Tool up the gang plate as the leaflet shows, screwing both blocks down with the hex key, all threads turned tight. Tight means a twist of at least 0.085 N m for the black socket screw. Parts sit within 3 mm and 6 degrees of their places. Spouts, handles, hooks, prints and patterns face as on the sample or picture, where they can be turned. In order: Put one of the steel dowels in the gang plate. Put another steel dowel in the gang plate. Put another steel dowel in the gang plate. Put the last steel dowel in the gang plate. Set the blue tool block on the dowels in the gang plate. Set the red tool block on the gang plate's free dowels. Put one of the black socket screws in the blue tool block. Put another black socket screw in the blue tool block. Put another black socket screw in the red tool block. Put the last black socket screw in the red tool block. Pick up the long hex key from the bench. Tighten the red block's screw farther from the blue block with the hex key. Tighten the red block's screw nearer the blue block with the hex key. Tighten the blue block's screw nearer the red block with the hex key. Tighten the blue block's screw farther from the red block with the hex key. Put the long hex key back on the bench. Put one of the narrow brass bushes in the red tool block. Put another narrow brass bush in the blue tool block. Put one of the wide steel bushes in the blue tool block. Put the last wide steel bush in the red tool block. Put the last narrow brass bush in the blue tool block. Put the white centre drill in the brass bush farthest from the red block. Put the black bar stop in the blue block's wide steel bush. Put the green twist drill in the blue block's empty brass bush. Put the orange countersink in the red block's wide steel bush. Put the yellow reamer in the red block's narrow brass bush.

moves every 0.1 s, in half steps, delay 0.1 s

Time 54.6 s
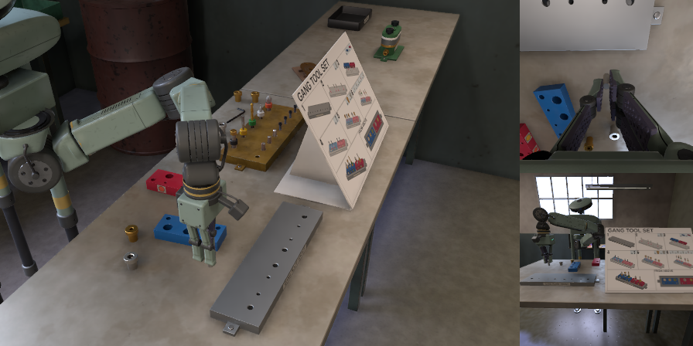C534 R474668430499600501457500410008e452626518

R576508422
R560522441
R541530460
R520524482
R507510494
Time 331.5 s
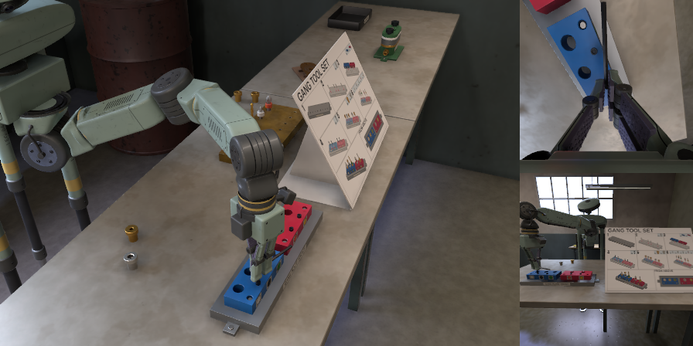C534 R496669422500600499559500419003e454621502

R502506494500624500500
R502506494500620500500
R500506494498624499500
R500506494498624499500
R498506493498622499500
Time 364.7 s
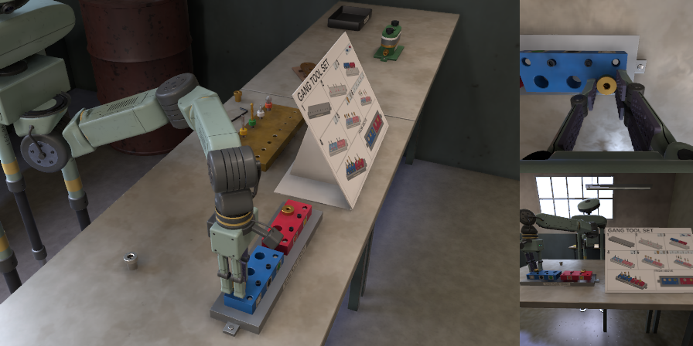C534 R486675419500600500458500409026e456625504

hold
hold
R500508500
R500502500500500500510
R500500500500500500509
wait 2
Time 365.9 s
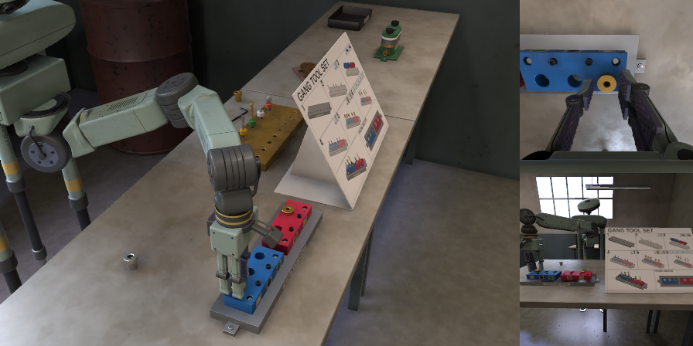C534 R485671420500600500458500409036e456623504

R432476533500522500500
R412486542500532500500
R402496545499540502500e500496564
R400504546499546502500e511524557
R399506548501548503500e511532551
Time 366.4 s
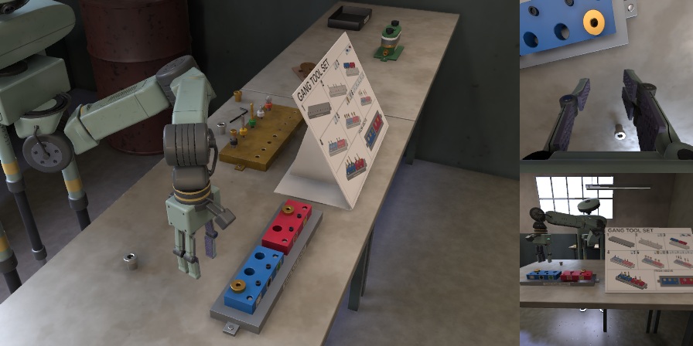C534 R466668429500600499436500423046e455619516

R402508547502546501500e506520543
R399510548502546501500
R402514545501544503500
R405522544501538503500
R420530537501528503500
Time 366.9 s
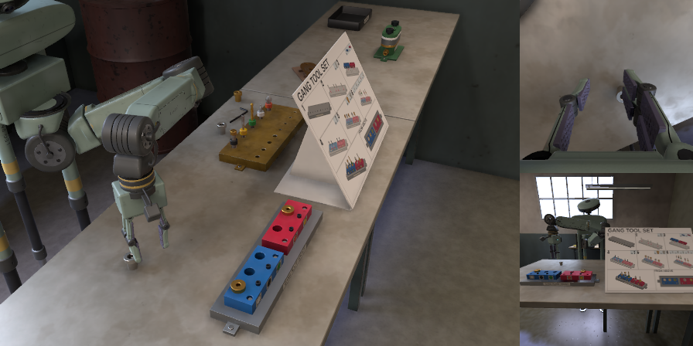C534 R440671441501600499410500456046e456624528

R446532525501516503500
R472522511
hold
hold
R500500500500500500500
hold
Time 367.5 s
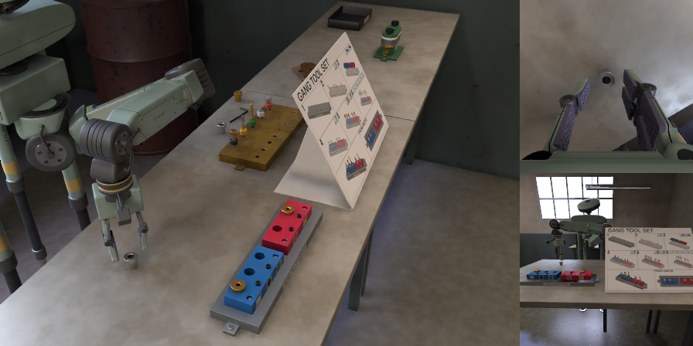C534 R430676446500600500406500465046e457626531

R500502500
R500514500
R499524502
R499526502
R500520500
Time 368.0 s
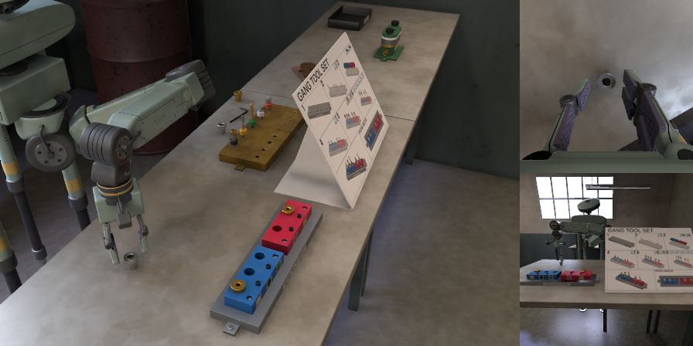C534 R430678446500600500406500465046e457627532

R500512500
hold
hold
R500500500500500500460
R500500500500500500460
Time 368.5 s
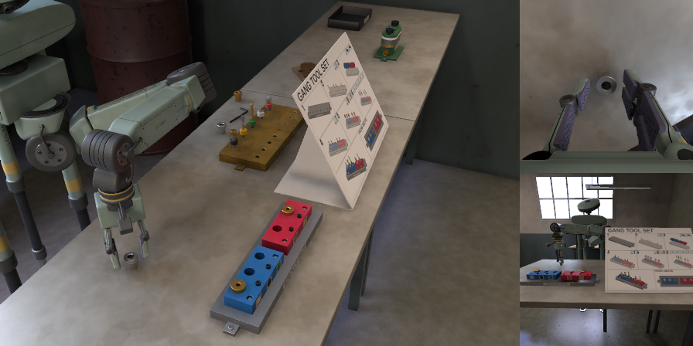C534 R430681446500600500406500465046e457629532

R500500500500500500460
R500500500500500500460
R500500500500500500466
hold
hold
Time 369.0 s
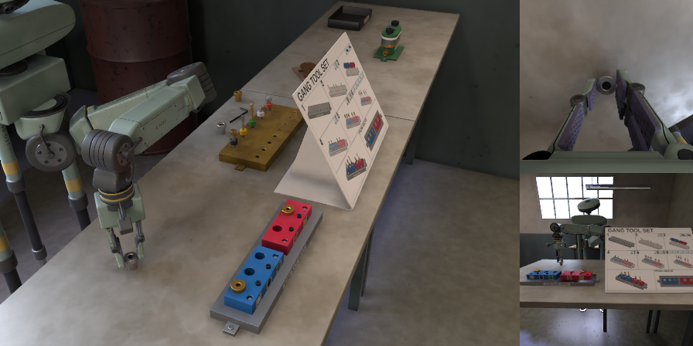C534 R430681446500600500406500465026e457629532

hold
hold
hold
R512480496500498500500
R528462493500494500500
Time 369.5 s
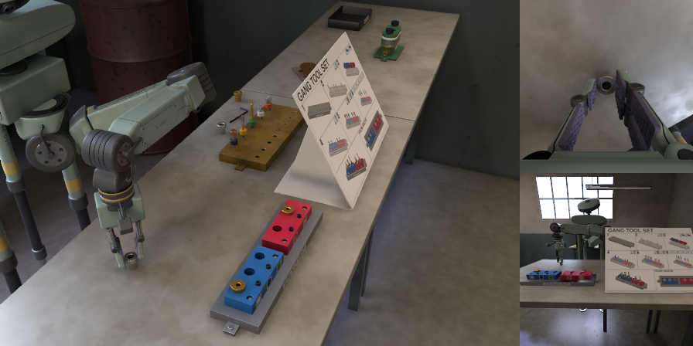C534 R430681446500600500406500465026e457629532

R556454487500482500500
R582458479500472500500
R599466475500464500500
R604472473500458500500e501494481
R604476473501454498500
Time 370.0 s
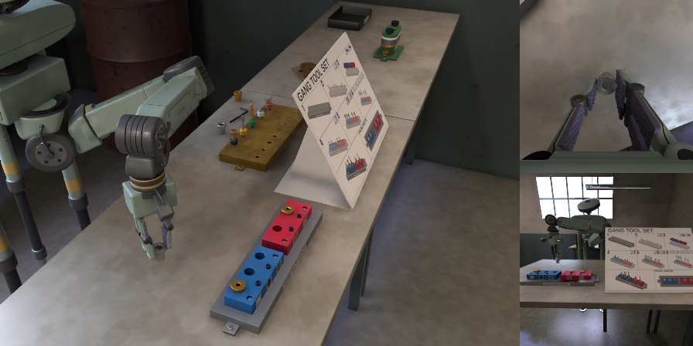C534 R449670441499600500417499445026e456624531

R603478474499454497500
R606478473499456497500
R606480473499458497500
R604488473501460498500
R602494474501464498500
